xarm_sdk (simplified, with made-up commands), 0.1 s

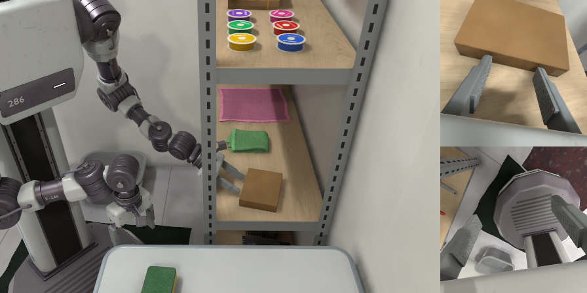R 309 69 29, 0 0 -100, 0 -100 0, 104. L 384 435 19, 74 40 -55, 47 -88 0, 60. Camera 963 -310 872, -53 60 -60, 74 67 1
right.set_servo_cartesian([308.7, 69.2, 29.2, 179.9, 0.1, 0.0])
right.set_gripper_position(850)
left.set_servo_cartesian([384.4, 435.2, 18.7, -179.6, -56.8, 27.7])
left.set_gripper_position(489)

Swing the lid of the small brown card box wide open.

right.set_servo_cartesian([309.0, 69.5, 29.0, 179.9, 0.0, 0.0])
left.set_servo_cartesian([387.2, 436.7, 18.8, -180.3, -57.3, 28.3])
